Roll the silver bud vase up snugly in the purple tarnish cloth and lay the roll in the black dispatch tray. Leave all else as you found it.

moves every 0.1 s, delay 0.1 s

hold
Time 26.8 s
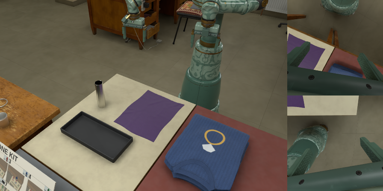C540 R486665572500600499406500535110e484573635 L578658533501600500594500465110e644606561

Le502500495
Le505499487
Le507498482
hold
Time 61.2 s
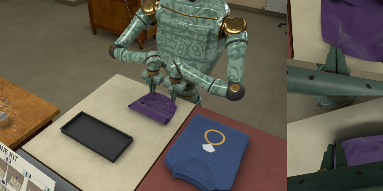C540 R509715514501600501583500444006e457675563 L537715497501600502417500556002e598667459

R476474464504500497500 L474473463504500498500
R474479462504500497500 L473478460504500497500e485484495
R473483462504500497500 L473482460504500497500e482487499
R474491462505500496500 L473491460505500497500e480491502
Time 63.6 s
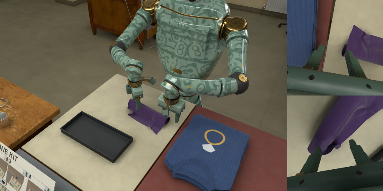C540 R493709480501600500513500401074e464666546 L536700446506599511417499556058e606654453

R523503499500540500512 L544476483495500503508
R523504498501540500500 L544476483494500503500
R521504499501537500500e509499491 L541478485495500503500
R513502500500523500500 L526487491497500502500
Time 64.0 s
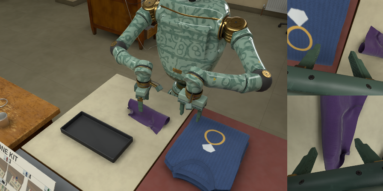C540 R503710480500600500456500410086e467664542 L555690439501600502417500556066e626649453

L509495497
R500500500
hold
R501501501500500500497
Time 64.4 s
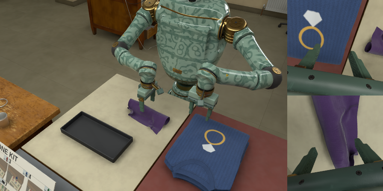C540 R505711480500600500444500417086e467665542 L559688437500600500417500556066e628648453

R501512504
R500523506
R500528505
R500525502500500500496
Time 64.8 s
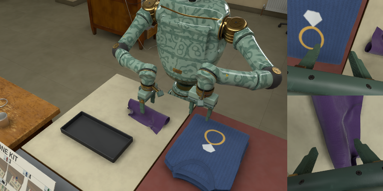C540 R505718481500600500444500417083e468670544 L559688437500600500417500556066e628648453

R501515501
R500504500500500500496
R500500500
R500499500500500500496
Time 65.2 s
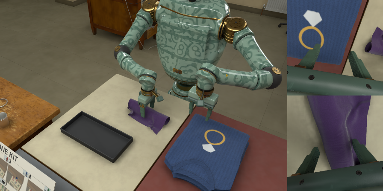C540 R505723481500600500444500417075e470672545 L559688437500600500417500556066e628648453

hold
R500500501499500500496
hold
R500500501500500500496
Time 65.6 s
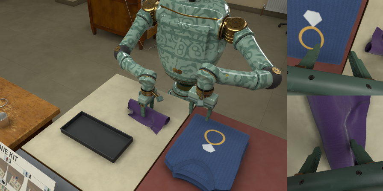C540 R505723481500600500444500417067e469672545 L559688437500600500417500556066e628648453

hold
R500499500500500500496
hold
R500499500500500500496
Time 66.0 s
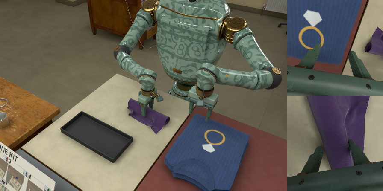C540 R505723481500600500444500417059e469672545 L559688437500600500417500556066e628648453

hold
R501500501500500500496
hold
R500500501500500500496
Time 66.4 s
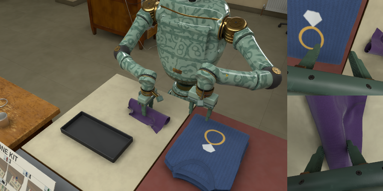C540 R505723481500600500444500417051e469672545 L559688437500600500417500556066e628648453

hold
R500499500500500500496
hold
R500499500500500500496
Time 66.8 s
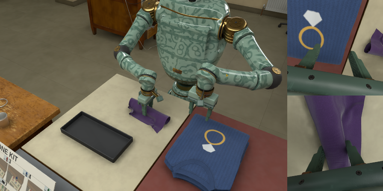C540 R505723481500600500444500417046e469672545 L559688437500600500417500556066e628648453

hold
R500499500500500500505
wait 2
R498483497498500501500
R493468493496500502500
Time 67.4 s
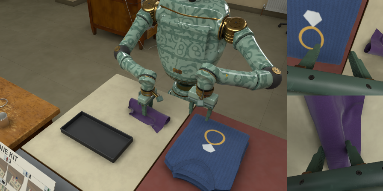C540 R505721481500600499444499417046e469671545 L559688437500600500417500556066e628648453

R481467488494500504500
R468475484492500506500
R457486481491500506500
R451495479490500507500
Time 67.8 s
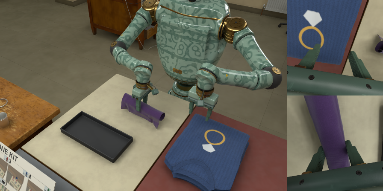C540 R492710474493599488445486418046e463665545 L559688437500600500417500556066e628648453

R449499479490499507500
R449499478489499507500
R448499478489500508500
R448499479489500508500
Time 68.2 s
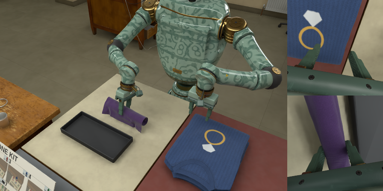C540 R470710464483595474448468421046e460665549 L559688437500600500417500556066e628648453

R448498478489500507500
R452499480489500507500
R470499488493500505500
R490498496
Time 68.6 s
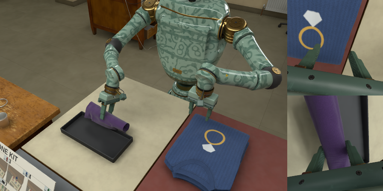C540 R451710456475589461451454426046e458664550 L559688437500600500417500556066e628648453

hold
R501499500
hold
hold
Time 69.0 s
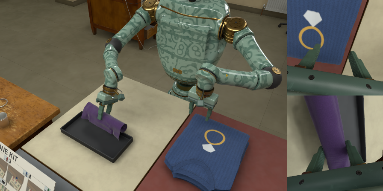C540 R451710456474588461452453426046e458664550 L559688437500600500417500556066e628648453

hold
hold
hold
hold
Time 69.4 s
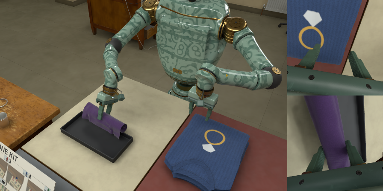C540 R451710456474588461452453426046e458664550 L559688437500600500417500556066e628648453

hold
hold
hold
hold
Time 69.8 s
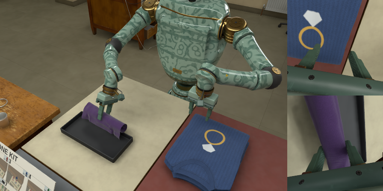C540 R451710456474588461452453426046e458664550 L559688437500600500417500556066e628648453

hold
hold
hold
hold
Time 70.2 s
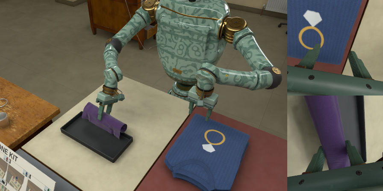C540 R451710456474588461452453426046e458664550 L559688437500600500417500556066e628648453

R495506493
R490514484
R487517480
R488516481
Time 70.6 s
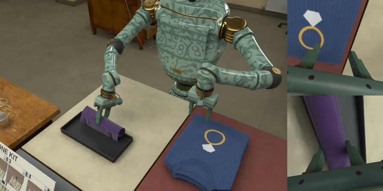C540 R448715450475589462451454426046e463663544 L559688437500600500417500556066e628648453

R489512483
R491509485499500500500
R493507489
R495505493
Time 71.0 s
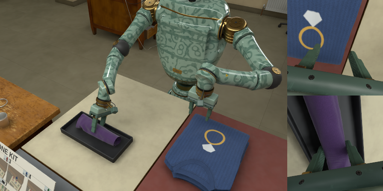C540 R443720444475589461452454426046e471659536 L559688437500600500417500556066e628648453

hold
hold
R500500500
hold
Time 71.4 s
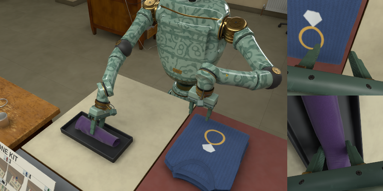C540 R443721443474588461452453426046e473658534 L559688437500600500417500556066e628648453

hold
R500500500500500500513
hold
hold
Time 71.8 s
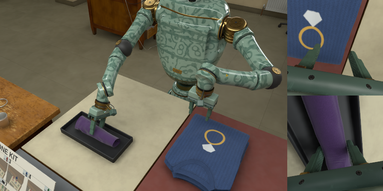C540 R443721443475589461452454426059e473658534 L559688437500600500417500556066e628648453

hold
R500497502
R504485507
R508472513500500500506
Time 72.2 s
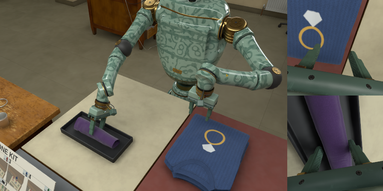C540 R444718444475588461452453426059e470659536 L559688437500600500417500556066e628648453

R511465518
R513464521500500500511
R516464525
R518465528500500500512
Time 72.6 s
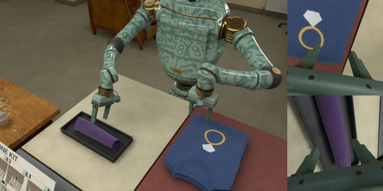C540 R449703452474588460452453426076e459661547 L559688437500600500417499556066e628648453

R519466530e481495520
R518468528
R512480518
hold
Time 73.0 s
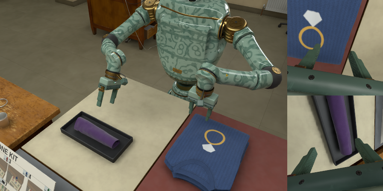C540 R456691463474588460452452427088e452659554 L559688437500600500417500556066e628648453

hold
R500499500
hold
hold
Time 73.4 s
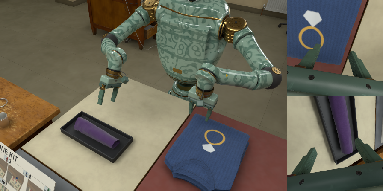C540 R456691463474588460451453426088e452659554 L559688437500600500417500556066e628648453

hold
hold
hold
hold
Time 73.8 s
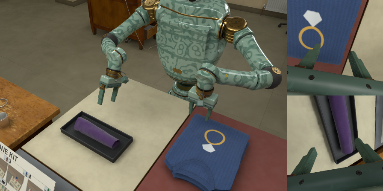C540 R456691463474588461451453426088e452659554 L559688437500600500417500556066e628648453

hold
hold
hold
hold
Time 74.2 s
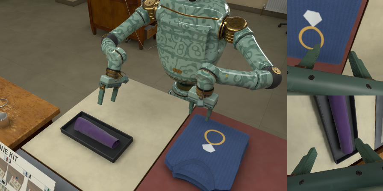C540 R456691463474588461451453426088e452659554 L559688437500600500417500556066e628648453

done
